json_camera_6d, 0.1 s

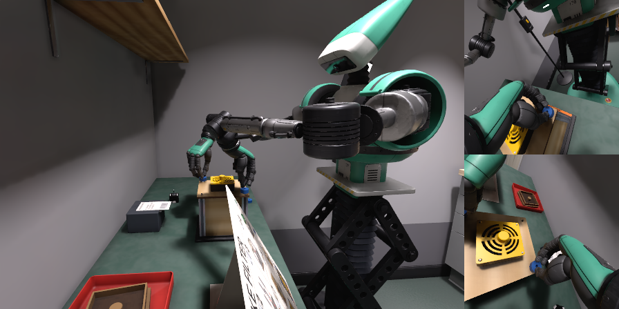R -113 75 926, 1 97 23, -61 19 -77, 8, tips 13 34 124, 23 56 124, 6 59 125, -10 40 66, -21 39 59. L 42 92 801, 1 98 19, -59 16 -79, 8, tips 15 -35 125, 24 -58 125, 6 -59 125, -10 -40 66, -21 -39 60. Base. Camera 450, 0 -98 -21
{"right": {"position": [-0.113, 0.075, 0.926], "rotation": [0.794, 0.133, -0.593, -0.607, 0.188, -0.772], "gripper": 0.008, "thumb": [0.013, 0.034, 0.124], "index": [0.023, 0.056, 0.124], "middle": [0.006, 0.059, 0.125], "ring": [-0.010, 0.040, 0.066], "little": [-0.021, 0.039, 0.059]}, "left": {"position": [0.042, 0.092, 0.801], "rotation": [0.805, 0.109, -0.584, -0.594, 0.159, -0.789], "gripper": 0.008, "thumb": [0.015, -0.035, 0.125], "index": [0.024, -0.058, 0.125], "middle": [0.006, -0.059, 0.125], "ring": [-0.010, -0.040, 0.066], "little": [-0.021, -0.039, 0.060]}, "base": [0.000, 0.000, 0.000]}

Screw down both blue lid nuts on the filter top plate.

{"right": {"position": [-0.111, 0.083, 0.928], "rotation": [0.424, 0.194, -0.884, -0.905, 0.112, -0.410], "gripper": 0.008, "thumb": [0.017, 0.036, 0.124], "index": [0.023, 0.060, 0.126], "middle": [0.006, 0.058, 0.125], "ring": [-0.010, 0.040, 0.066], "little": [-0.021, 0.039, 0.060]}, "left": {"position": [0.041, 0.091, 0.801], "rotation": [0.986, 0.025, -0.162, -0.164, 0.204, -0.965], "gripper": 0.008, "thumb": [0.015, -0.036, 0.124], "index": [0.024, -0.059, 0.125], "middle": [0.006, -0.059, 0.125], "ring": [-0.010, -0.040, 0.065], "little": [-0.021, -0.039, 0.060]}, "base": [0.000, 0.000, 0.000]}
